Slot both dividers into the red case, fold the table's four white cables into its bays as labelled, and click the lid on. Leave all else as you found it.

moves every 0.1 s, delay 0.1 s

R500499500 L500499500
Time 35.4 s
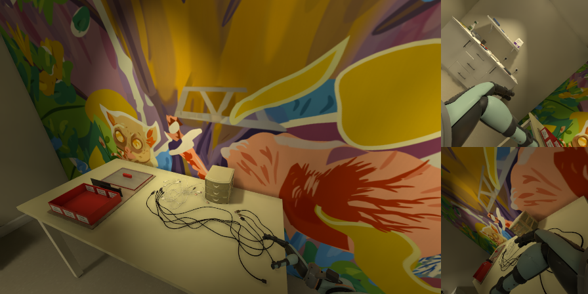C524 R544623326400492506505508600080t513490603i518589604m503590605e622587252 L352620235485493599599497515081t513510603i518411604m503411605e430608145 E477519

B501501499
B503505497
B506511495
R497498500 B509516492
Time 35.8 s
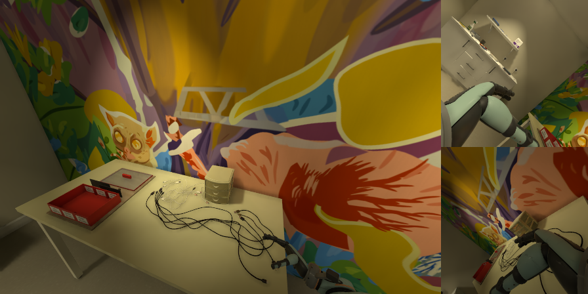C524 R543623326400492506505508600080t513490603i518589604m503590605e621587252 L351620235485493599599497515081t513510603i518411604m503411605e430608145 E477519

B512521489
B515526486
B518530484
B520534481
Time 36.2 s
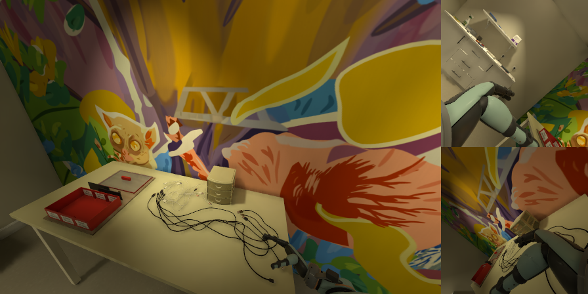C524 R543623326400492506505508600080t513490603i518589604m503590605e623587252 L352620235485493599599497515081t513510603i518411604m503411605e432608145 E477519

B523539479
B525543477
B527547475
B530550473
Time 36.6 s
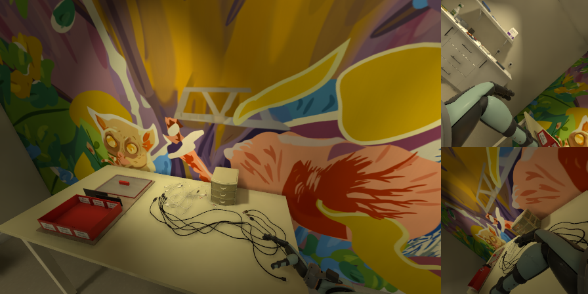C524 R543623326400492506505508600080t513490603i518589604m503590605e624587253 L352620235485493599599497515081t513510603i518411604m503411605e433608144 E477519

B532553471
B533555470
B534557469
B536559468
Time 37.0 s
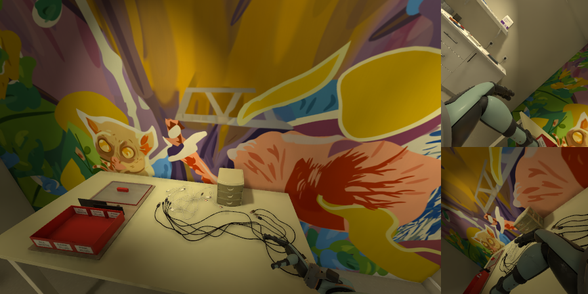C524 R543623326400492506505508600080t513490603i518589604m503590605e625587253 L352620235485493599599497515081t513510603i518411604m503411605e434608144 E477519

B537561467
B537562467
B537562467
B537561467
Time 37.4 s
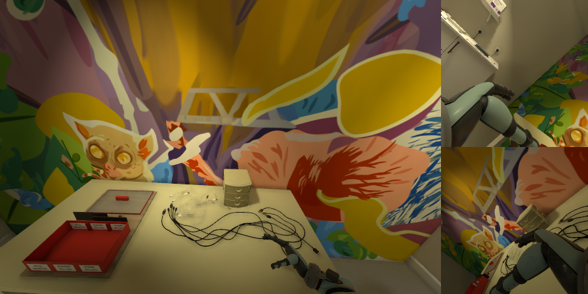C524 R544623326400493506505508600080t513490603i518589604m503590605e622587252 L352620235485493599599496515081t513510603i518411604m503411605e430608145 E477519

B537561467
B537561467
B536560467
B535558468
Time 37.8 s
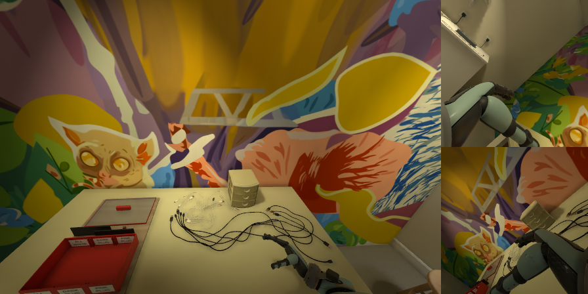C524 R544623326400492506505508600080t513490603i518589604m503590605e625587253 L352620235485493599599497515081t513510603i518411604m503411605e435608144 E477519

B533556470
B531553472
B530550473
B528547475
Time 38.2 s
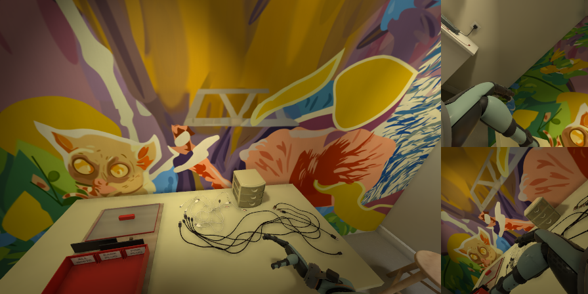C524 R544623326400493506505508600080t513490603i518589604m503590605e625587253 L352621235485493599599496515081t513510603i518411604m503411605e435608144 E477519

B526543477
B524540478
B521536481
B518531484
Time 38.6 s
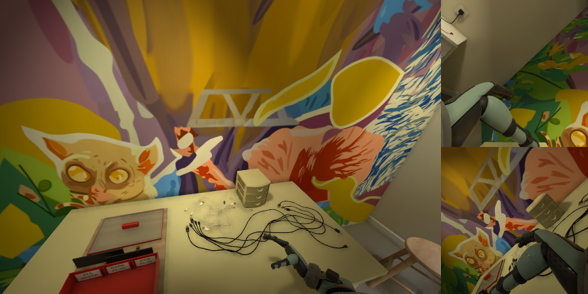C524 R544623326400493506505508600080t513490603i518589604m503590605e625587252 L352621235485493599599496515081t513510603i518411604m503411605e433608144 E477519

B515526486
B512521488
B510517491
B507512494
